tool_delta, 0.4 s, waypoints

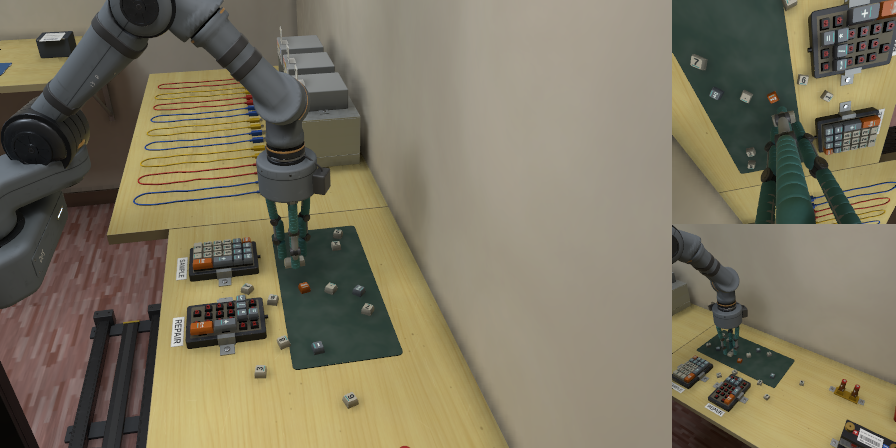R -83 625 869, 1 100 1, -74 1 -67, 28. Base. Camera 687, 0 54 84, 100 1 0

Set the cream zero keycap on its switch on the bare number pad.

R490585499499500585497 B500499500
